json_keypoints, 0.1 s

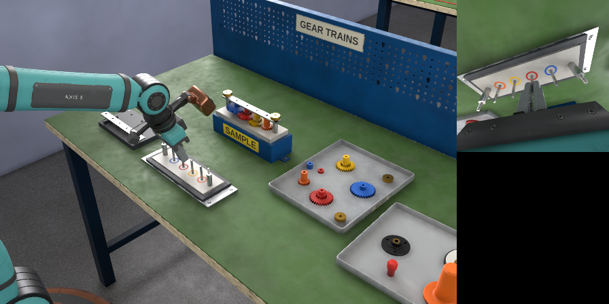R 497 -245 59, 29 -16 -94, 49 87 0, 5. Camera -459 -861 834, 74 37 -56, 42 -91 -5
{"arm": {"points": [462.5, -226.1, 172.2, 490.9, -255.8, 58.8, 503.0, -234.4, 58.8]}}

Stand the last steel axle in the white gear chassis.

{"arm": {"points": [462.7, -226.1, 171.2, 488.2, -260.7, 57.7, 505.6, -229.7, 57.7]}}
